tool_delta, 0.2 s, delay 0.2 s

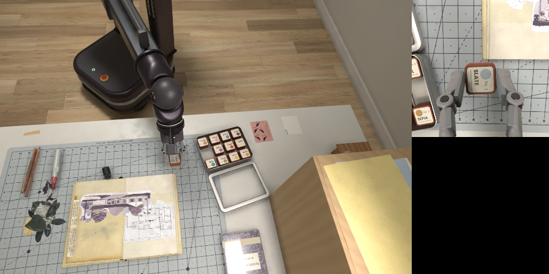R -45 662 281, 8 89 -44, -99 0 -17, 31. Camera 1518, 6 88 46, 100 -6 0

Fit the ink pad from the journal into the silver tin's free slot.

R455424477507500485469
